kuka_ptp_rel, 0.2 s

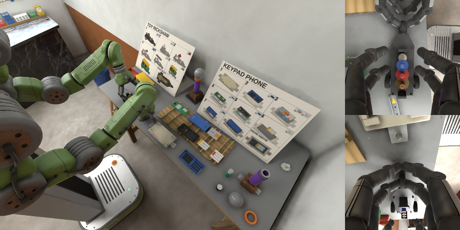R joints -14 -28 72 61 155 124 -25, 439 -32 26, 0 31 -95, -100 1 0, 0, tips 18 -7 146, 18 6 146, -18 11 146, -18 -13 147. L joints -3 -29 74 68 151 141 138, 440 72 83, 0 -41 -91, -100 0 0, 46, tips 18 31 146, 18 -31 147, -18 -31 146, -18 31 147. Torso joints 679. Base. Camera 255 -529 721, 35 47 -81, 79 -61 -1

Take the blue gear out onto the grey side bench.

L: PTP_REL {A1 -0.05, A2 -0.11, A3 -0.10, A4 0.16, A5 0.09, A6 -0.14, A7 0.12}
L: GRIP(46.6)
